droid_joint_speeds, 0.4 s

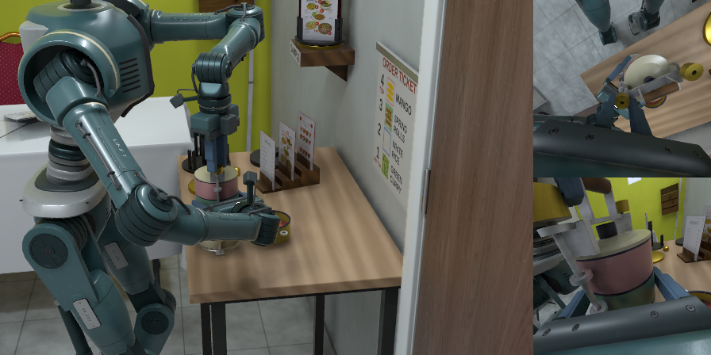R joints 43 41 -80 87 -35 72 -111, 302 -47 108, -53 84 -12, 85 53 0, 95. L joints 93 -3 -94 100 -87 85 73, 310 -104 221, 0 0 -100, 51 86 0, 24. Torso joints 461. Base. Camera 463 -1502 812, -3 91 -41, 100 3 -1

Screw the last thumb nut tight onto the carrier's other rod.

[0.00, 0.00, 0.00, 0.00, 0.00, 0.00, 0.00, 0.18, -0.03, 0.00, 0.02, 0.00, -0.02, 0.02, -2.08, 0.83, 0.000, 0.000, 0.000, 0.000]
